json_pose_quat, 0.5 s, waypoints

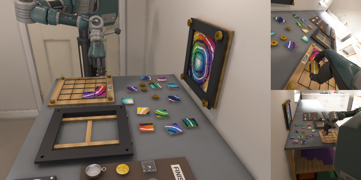R 428 -371 79, 2 0 -100, 71 -70 2, 43, tips 15 18 124, 23 76 125, 6 76 125, -10 42 56, -22 42 51. Base. Camera 1110 -1006 452, -54 71 -46, 79 61 2
{"arm": {"position": [0.428, -0.371, 0.079], "rotation": [0.005, 0.923, 0.385, 0.009], "gripper": 0.043, "thumb": [0.015, 0.018, 0.124], "index": [0.023, 0.076, 0.125], "middle": [0.006, 0.076, 0.125], "ring": [-0.010, 0.042, 0.056], "little": [-0.022, 0.042, 0.051]}, "base": [0.000, 0.000, 0.000]}

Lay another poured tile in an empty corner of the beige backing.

{"arm": {"position": [0.430, -0.372, 0.078], "rotation": [0.004, 0.923, 0.385, 0.009], "gripper": 0.028, "thumb": [0.016, 0.033, 0.121], "index": [0.023, 0.069, 0.124], "middle": [0.006, 0.068, 0.123], "ring": [-0.010, 0.043, 0.056], "little": [-0.022, 0.041, 0.051]}, "base": [-0.031, 0.015, 0.002]}
